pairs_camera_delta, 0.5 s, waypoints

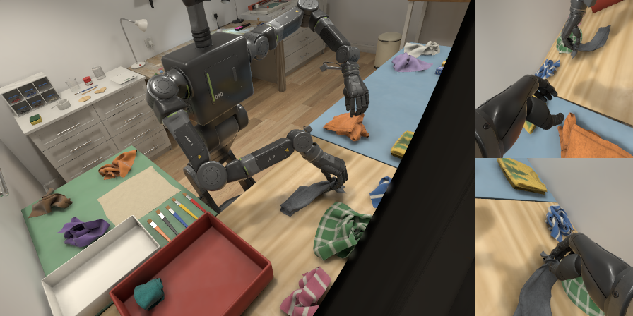R 347 81 987, 22 76 61, 94 1 -35, 1, tips 16 42 122, 21 58 125, 4 58 125, -13 54 122, -28 56 109. L 466 -194 1123, 17 80 58, -4 -58 81, 40, tips 15 -19 124, 21 -74 126, 4 -74 125, -13 -75 122, -27 -76 109. Base. Camera 1619, -17 -75 -64

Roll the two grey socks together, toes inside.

R: position x=-6 y=-6 z=-5 rotation rx=-0.2 ry=+0.2 rz=-0.5 grip=-1 thumb thumb_x=+1 thumb_y=+11 thumb_z=-4 index index_x=+0 index_y=-8 index_z=-3 middle middle_x=+0 middle_y=-3 middle_z=-1 ring ring_x=+0 ring_y=-1 ring_z=+0 little little_x=+0 little_y=-1 little_z=+0 | L: position x=+0 y=+0 z=+0 grip=+1 thumb thumb_x=+0 thumb_y=+0 thumb_z=+0 middle middle_x=+0 middle_y=+0 middle_z=+0 little little_x=+0 little_y=+0 little_z=+0 | base forward=+0 left=+0 turn_left=+0.0
